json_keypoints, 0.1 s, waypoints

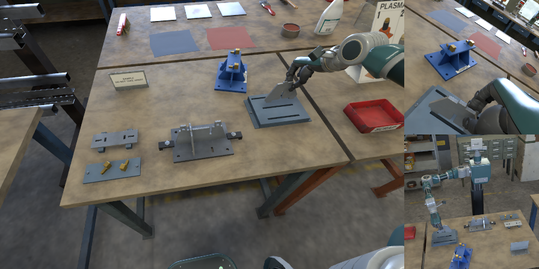R 583 -402 123, 0 17 -98, 100 7 1, 0, tips 16 38 123, 21 53 125, 6 52 124, -10 40 58, -21 38 54. Base. Head -10 54. Camera 126 -19 555, 58 -10 -81, -17 -99 0
{"arm": {"points": [582.9, -422.8, 241.3, 573.2, -402.5, 123.0, 593.2, -401.1, 123.3], "thumb": [15.6, 38.3, 123.5], "index": [21.1, 53.5, 124.7], "middle": [6.3, 52.0, 124.5], "ring": [-9.8, 40.4, 57.7], "little": [-20.6, 38.0, 54.0]}, "base": [0.0, 0.0, 0.000], "head": [-0.170, 0.940]}

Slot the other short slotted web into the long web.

{"arm": {"points": [576.6, -357.6, 266.4, 558.3, -341.0, 148.5, 576.5, -332.8, 148.6], "thumb": [20.1, 75.6, 102.3], "index": [19.4, 34.4, 114.7], "middle": [4.2, 33.2, 112.8], "ring": [-10.4, 41.0, 57.6], "little": [-20.2, 37.6, 54.7]}, "base": [-0.3, 0.2, 0.000], "head": [-0.168, 0.940]}
